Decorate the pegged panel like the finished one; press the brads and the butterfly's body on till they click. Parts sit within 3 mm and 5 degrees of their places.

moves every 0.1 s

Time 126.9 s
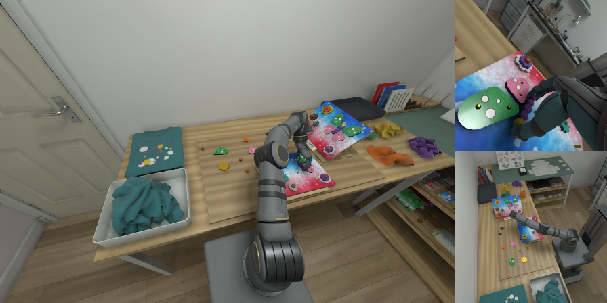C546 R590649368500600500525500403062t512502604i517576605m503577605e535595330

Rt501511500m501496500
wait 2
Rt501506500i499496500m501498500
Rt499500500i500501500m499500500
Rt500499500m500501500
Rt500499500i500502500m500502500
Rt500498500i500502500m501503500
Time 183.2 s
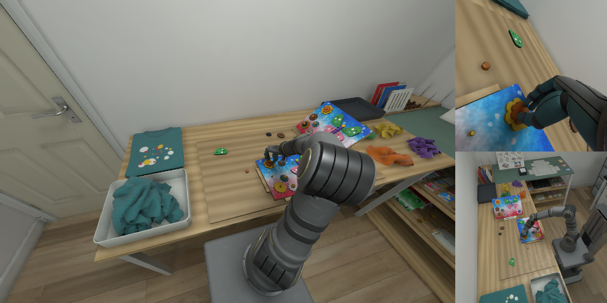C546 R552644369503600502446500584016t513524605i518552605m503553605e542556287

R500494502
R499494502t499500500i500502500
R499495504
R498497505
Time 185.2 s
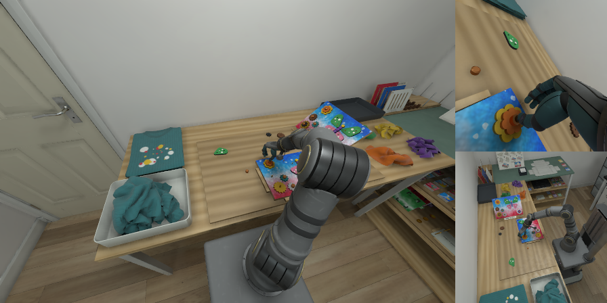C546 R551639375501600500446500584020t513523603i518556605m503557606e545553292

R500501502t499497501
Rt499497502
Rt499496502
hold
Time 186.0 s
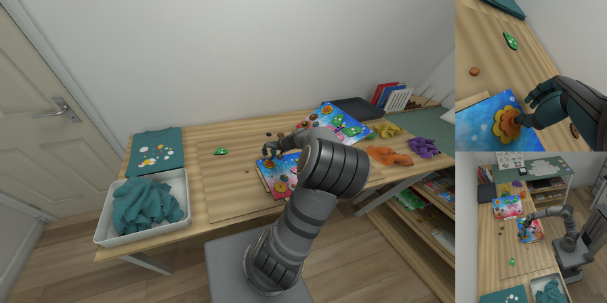C546 R550643375500600500446500584023t513522605i518557605m503557606e543557291

R500490500t498480499i500514500m500514500
R497483501t500484499i500514500m500514500
R484478506500504500500t501492499
R469476512500509500500t501499500
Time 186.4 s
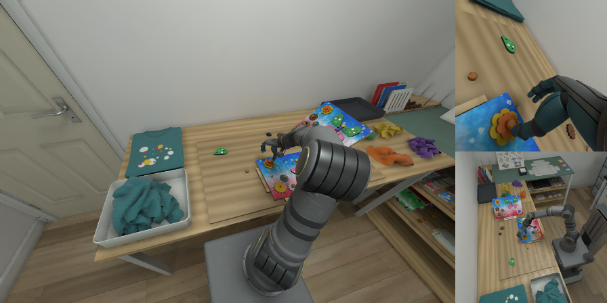C546 R548638375500600500447500585056t512504604i518573605m503572606e541556289

R454482517500514500500
R444491521500516500500
R439499522500516500500
R437503523500515500500
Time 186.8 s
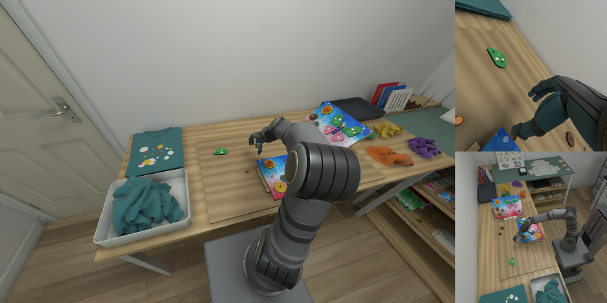C546 R531634381501600499462501593057t512504604i518574605m503574606e536555288

R437506523501515501500
R437507524501514501500
R437509523501513501500
R438511523500512500500
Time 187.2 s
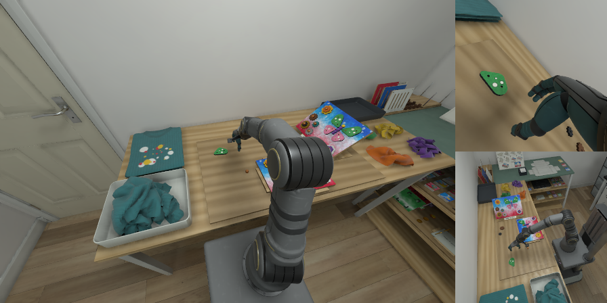C546 R510637390500600499478501598056t512505605i518574605m503574606e529557294

R442518521500510500500
R450525518501509500500
R465527512
R480524507
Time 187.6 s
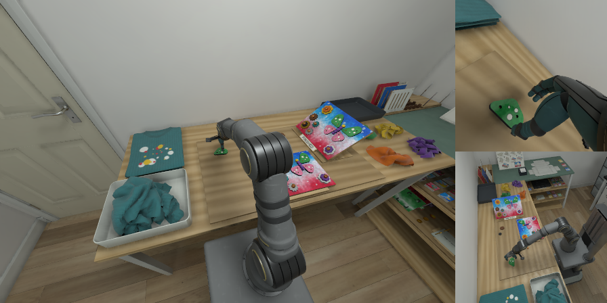C547 R492640395500600499488501599056t512505605i518574605m503574606e519559303

R492516503
R498508501
hold
hold
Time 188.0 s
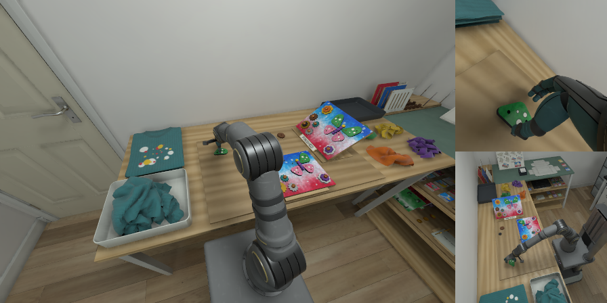C547 R490644396500600500489500599056t512505605i518574605m503574606e517560304

hold
hold
hold
R501499500
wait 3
R501504500
R502508500
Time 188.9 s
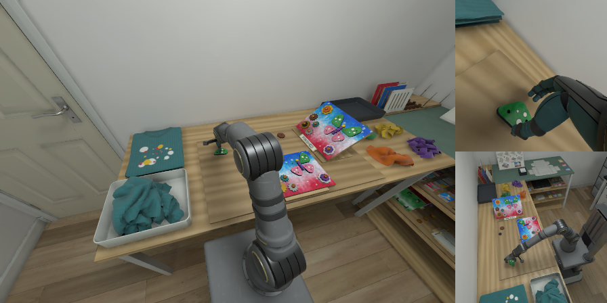C547 R490644396500600500489500599056t512505605i518574605m503574606e517560304

R502513500
R501514500501500500500
R500513500
R500511500
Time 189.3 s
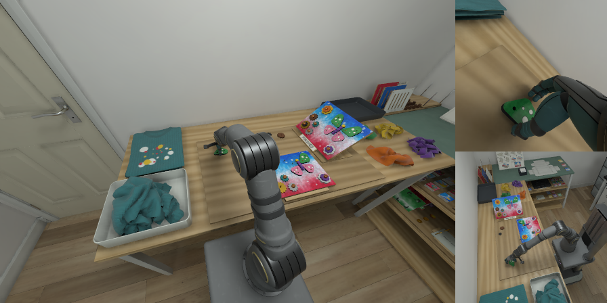C547 R490649396500600501489499599056t512505605i518574605m503574606e516562306

R501507500
R501505500
hold
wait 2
Rt500505500i500494500m500495500
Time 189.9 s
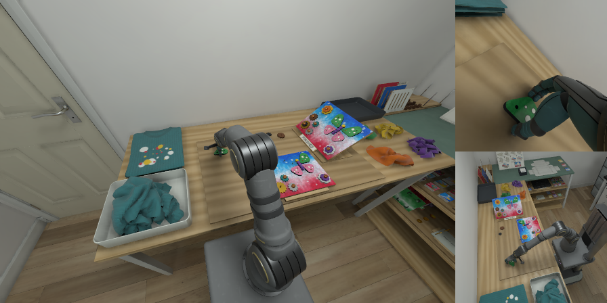C547 R491651396500600501489499599056t512505604i518574605m503574605e515562306

hold
Rt500505500i500495500
Rt500505500i500495500m500495500
Ri500495500m500495500
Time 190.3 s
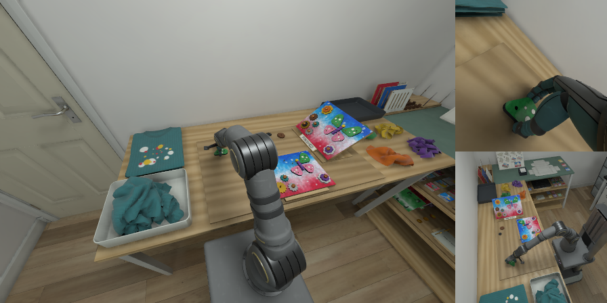C547 R491651396500600501489499599048t512508604i518568605m503570605e515562306

Rt500505500i500495500m500495500
Rt501500500i500501500m500495500
Ri499500500m500499500
Rt501508499i499495499m500498499
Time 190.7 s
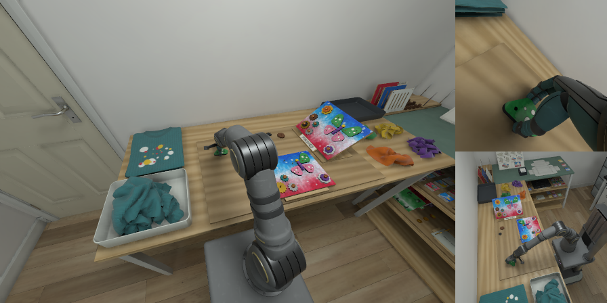C547 R491651396500600501489499599045t513508605i518566605m503565606e515562306

Rt501516499i499490499m500496499
Rt501521497i500487498m501494498
hold
R501498501t501521497i500487498m501492499
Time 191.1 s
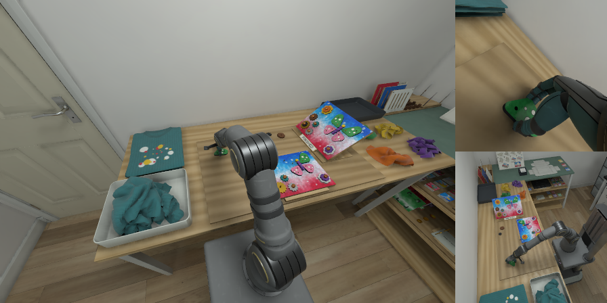C547 R491651396500600501489499599042t513510604i518564605m503565605e515562306

R501492501
R497484497500496500500
R492476491500489500500
R485472482499480500500
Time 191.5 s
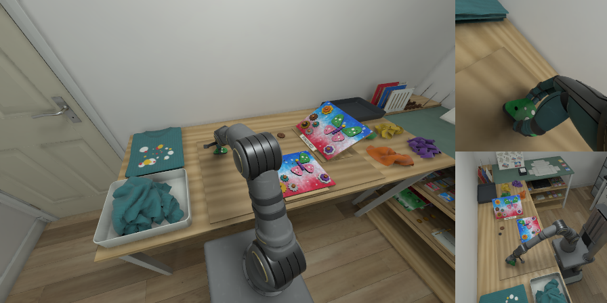C547 R490647395500600501486499599041t513510605i519564605m504565606e517560305

R477471473499473500500
R472474467499469500500
R469478464500470501500
R472484468500475501500
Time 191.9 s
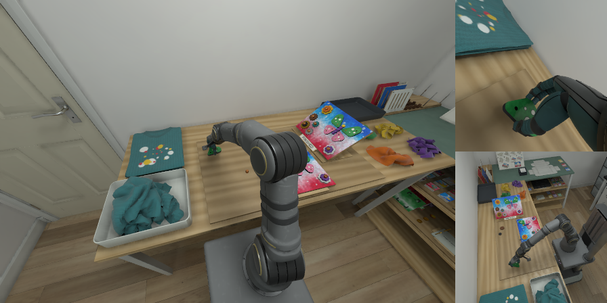C547 R482638386500600500457500590041t513510605i519564606m504565606e526556300

R478490475500482501500
R486495484499489500500
hold
R498499497
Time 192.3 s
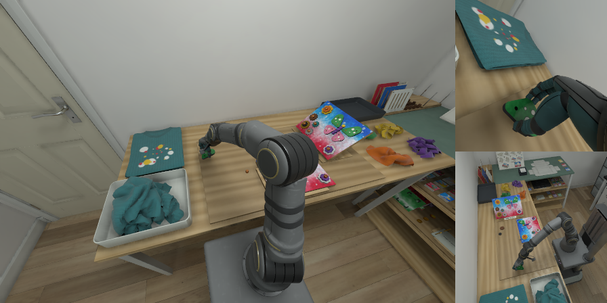C547 R475635378500600500439500579041t513510605i519564606m504565606e528554298

hold
hold
hold
R500496500e501496501
R500489500e501489501
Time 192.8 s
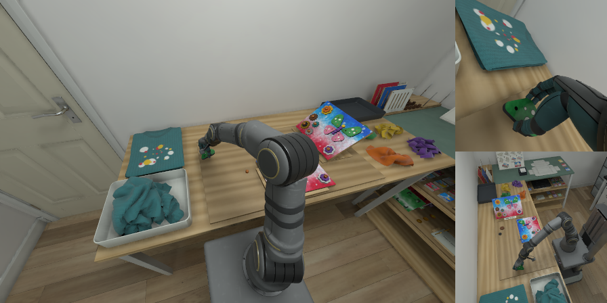C547 R474634377500600500438500579041t513510605i519564606m504565606e528554297

R501481501e500481500
R501473501e500476499
R501469501e500473498
R501468500e500472498
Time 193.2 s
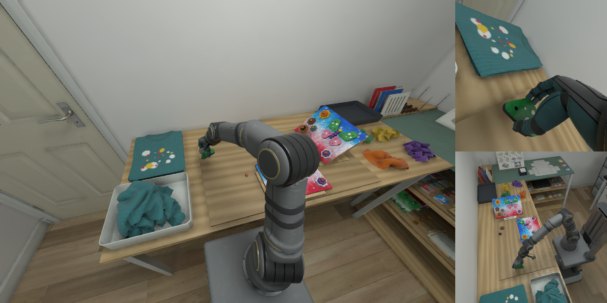C546 R473633378500600500439500579041t513510605i519564606m504565606e527555298

R501471500e500473499
R500474500e500474500
R500474500e500474500
R500473501e500474500
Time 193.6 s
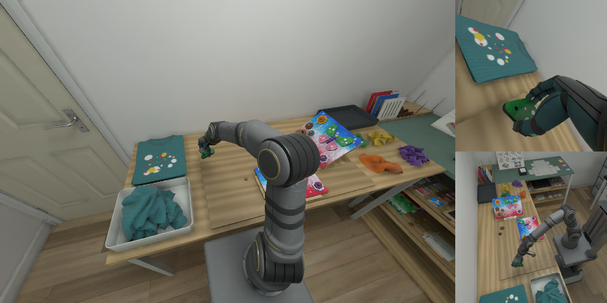C546 R474633380500600500439500579041t513510605i519564606m504565606e528554299

R501473500e500474500
R501474500e500474500
R501475500e500474500
R501479501e500475502
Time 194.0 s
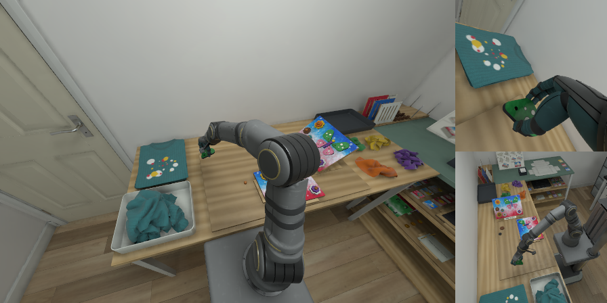C546 R475631381500600500437500578041t513510605i519564606m504565606e531553301

R500486501e500480503
hold
hold
hold
R501498500
